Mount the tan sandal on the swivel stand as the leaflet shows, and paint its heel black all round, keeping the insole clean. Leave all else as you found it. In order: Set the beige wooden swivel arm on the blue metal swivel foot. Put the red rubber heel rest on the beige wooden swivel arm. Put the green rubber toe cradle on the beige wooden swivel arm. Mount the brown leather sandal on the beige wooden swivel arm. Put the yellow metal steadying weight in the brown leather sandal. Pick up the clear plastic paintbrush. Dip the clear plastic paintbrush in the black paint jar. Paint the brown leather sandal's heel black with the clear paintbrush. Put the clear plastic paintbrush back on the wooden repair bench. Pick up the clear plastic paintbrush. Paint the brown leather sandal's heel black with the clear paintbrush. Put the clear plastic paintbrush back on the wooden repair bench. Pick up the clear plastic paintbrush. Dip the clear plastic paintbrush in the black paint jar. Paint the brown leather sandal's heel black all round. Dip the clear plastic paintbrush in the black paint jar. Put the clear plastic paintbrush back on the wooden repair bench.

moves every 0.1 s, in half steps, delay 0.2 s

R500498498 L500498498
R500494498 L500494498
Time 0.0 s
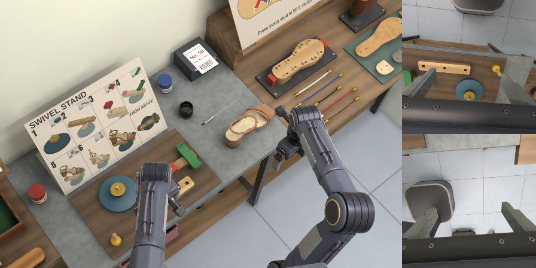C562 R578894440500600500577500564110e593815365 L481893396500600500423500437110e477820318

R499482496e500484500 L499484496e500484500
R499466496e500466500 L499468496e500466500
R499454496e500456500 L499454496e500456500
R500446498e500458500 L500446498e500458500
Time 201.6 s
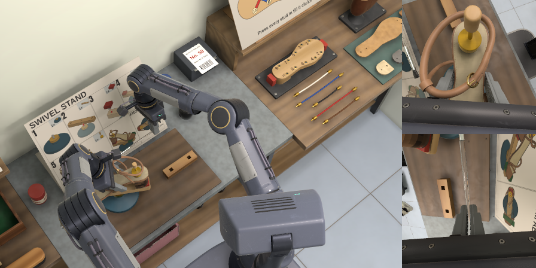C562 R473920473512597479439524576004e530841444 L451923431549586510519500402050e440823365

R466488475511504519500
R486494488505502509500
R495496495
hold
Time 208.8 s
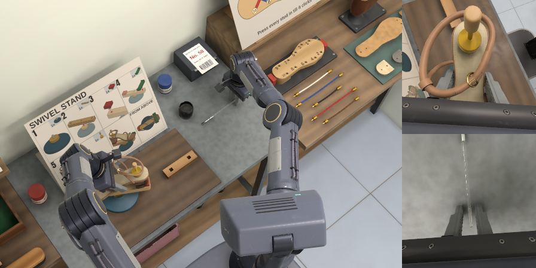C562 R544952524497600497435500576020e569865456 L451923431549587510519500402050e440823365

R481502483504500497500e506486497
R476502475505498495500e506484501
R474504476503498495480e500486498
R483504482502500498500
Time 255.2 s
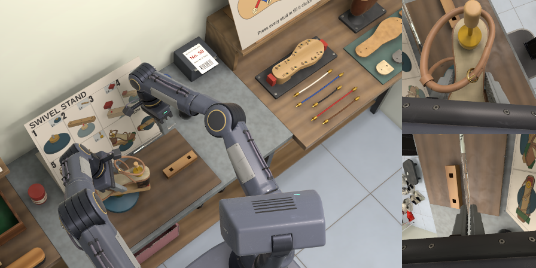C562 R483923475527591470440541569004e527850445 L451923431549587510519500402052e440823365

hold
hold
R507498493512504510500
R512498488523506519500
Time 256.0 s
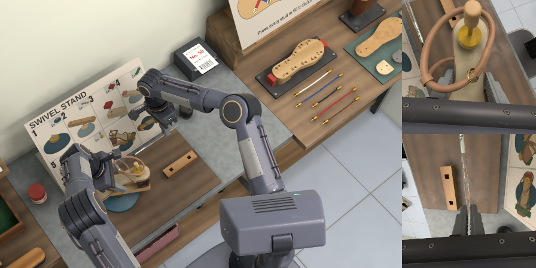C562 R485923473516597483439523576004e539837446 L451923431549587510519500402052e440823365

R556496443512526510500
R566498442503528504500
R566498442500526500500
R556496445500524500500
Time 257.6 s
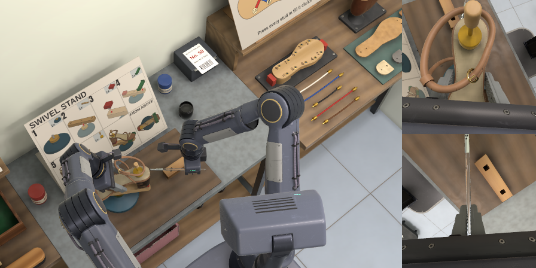C562 R504922441500600501491499600005e557806430 L451923430549587509518500402052e440823365

R483498416498552502500
R475500415498554500500
R483500428498546500500
R514498470500516500500
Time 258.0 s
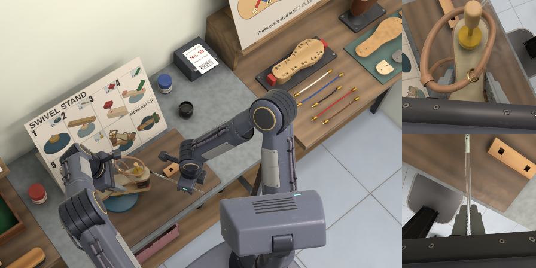C562 R503922424501600501536499593005e550801423 L451923430549587509518500402052e440823366

R536496511500486502500
R538496539498472502500
R526496555498464500500
R520496566500456500500
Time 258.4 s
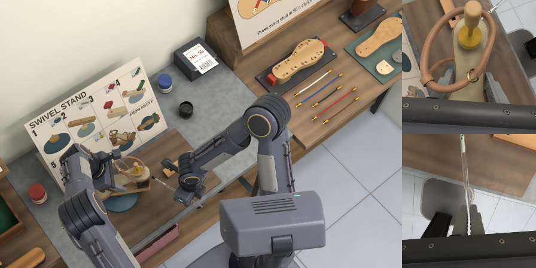C562 R505922416501600500550499587004e549799419 L451923430549587510519500402052e440823366

R517494572502452500500
R509492575502452500500
R501494575502452500500
R491494578500448500500
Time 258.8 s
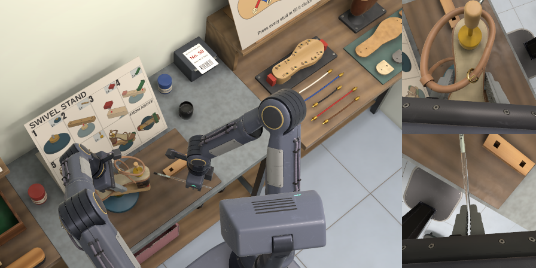C562 R510921430500600500521500598004e558801424 L451923430549587510519500402052e440823365

R485494577500446500500e514536538
R477492574502448500500
R472494567502450500500
R463494562500450500500
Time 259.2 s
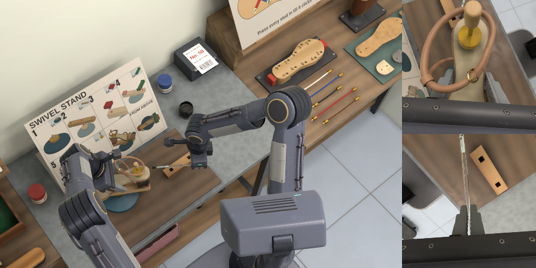C562 R508920447501600500484501599004e562807431 L451923430549587510519500402052e440823365

R460494557500452502500
R461494548502458502500
R459496535502468500500
R449496512500482500500
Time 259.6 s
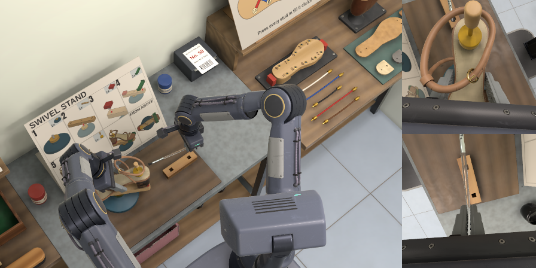C562 R501919461501600500450501587004e560815437 L451923430549587510519500402052e440823365

R458498490
R494498473
R520498469
R519498479
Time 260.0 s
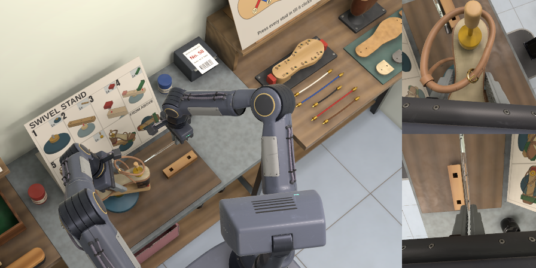C562 R492919464501600500438500578004e554819440 L451923430549587510519500402052e440823365

hold
hold
R513500482500506500500
R524500468500520500500
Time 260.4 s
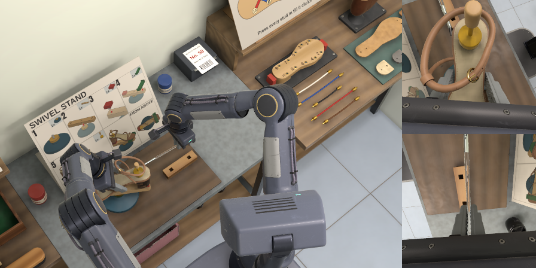C562 R494919461500600501439499580005e556817439 L452923430549587510518500402052e440823365

R532498455500530500500
R533500449498534498500
R530500441498538498500
R529500437498542498500
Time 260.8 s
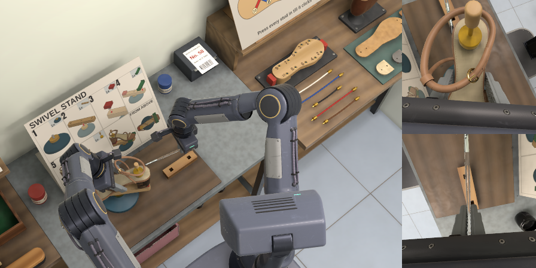C562 R498919456500600501452499588005e558813436 L452923430549587509518500402052e440823365

R524498432500544500500e505476477
R519500424498548500500e500476476
R512500419498548500500
R506500418498550500500
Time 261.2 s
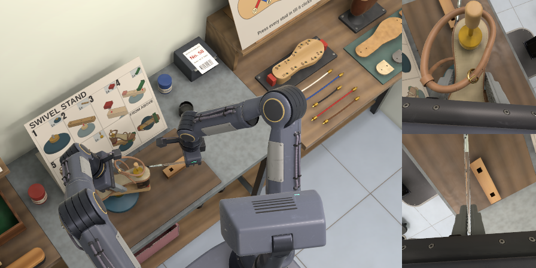C562 R503919445500600501483499599005e559807430 L452923430549587509518500402052e440823366

R496500418498550500500
R485500415498554500500
R479500414498554500500
R469500414498556500500
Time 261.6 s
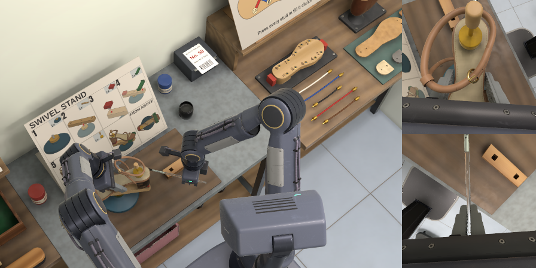C562 R505919429500600501522499597005e556801424 L452923430549587509518500402052e440823366

R457500417500558500500
R456500424500554500500
R491498453
R531498491498496502500
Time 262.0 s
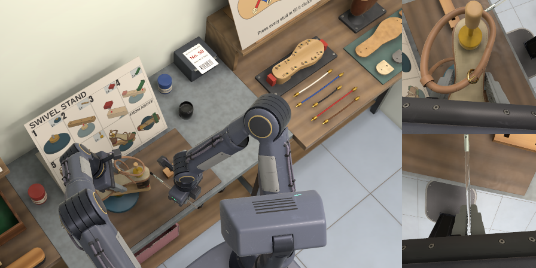C562 R499919413501600500561499579005e545798416 L451923430549587509519500402052e440823366

R544498524498476502500
R539500547498468500500
R533500560500464500500
R530502568502462500500
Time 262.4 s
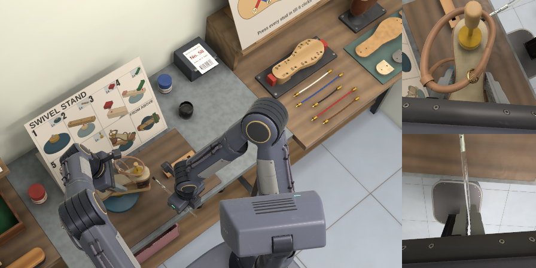C562 R501919408501600500568500574004e546796414 L451923430549587510519500402052e440823366

R521502576502456500500
R512502581500452500500
R504502578500452500500
R495502576502454500500
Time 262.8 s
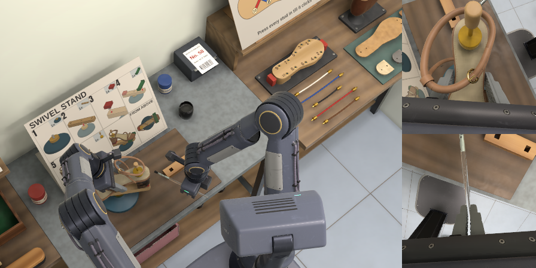C562 R508920424500600500541500591004e555799420 L451923430549587510519500402052e440823366

R483500577502452500500e510534541
R475500579500450500500
R469502575500448500500
R461502564502450500500
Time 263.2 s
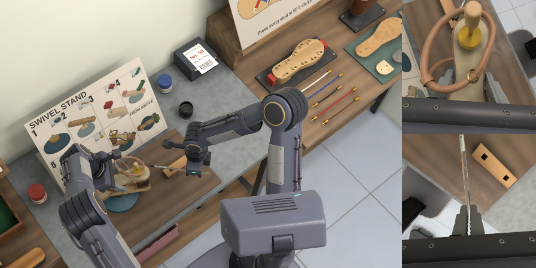C562 R507920440501600500507500600004e559805428 L451923430549587510519500402052e440823366

R455502561502450502500
R450502560500450502500
R450502560500454500500
R454500559502458500500
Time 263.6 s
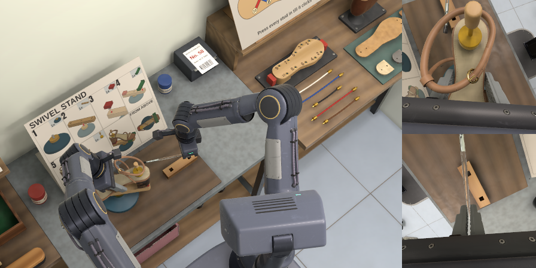C562 R499921456501600500470500595004e557813436 L451923430549587510519500402052e440823366

R456500555502460502500
R461500548500466500500
R473502532491480491500
R484502517481492483500
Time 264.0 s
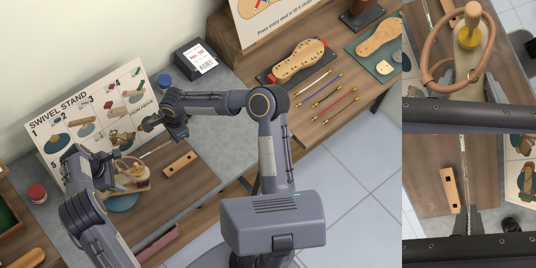C562 R489921469501600500442500581004e551823442 L451923431549587510519500402052e440823365

R489500510472498476500
R491500507470500472500
R491500507470500472500
R493500505476500477500
